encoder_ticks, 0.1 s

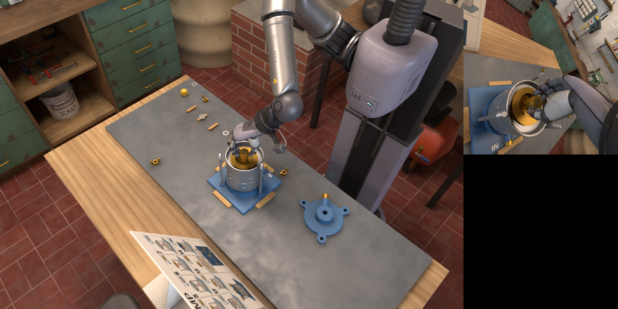R joints 144 19 36 115 -82 -70 128, 473 -121 1021, 0 -1 -100, 58 -82 1, 23, tips 12 21 104, 20 57 105, 4 56 105, -8 36 47. Torso joints 785. Base. Camera 883 305 1755, -41 -47 -78, -73 68 -3
3684,2259,2456,3353,1113,1246,3499,23,12,21,104,20,57,105,4,56,105,-8,36,47,785,0,0,2048

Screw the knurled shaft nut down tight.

3735,2400,2416,3472,912,1432,3231,24,12,21,104,20,57,105,4,56,105,-8,35,47,786,0,0,2048
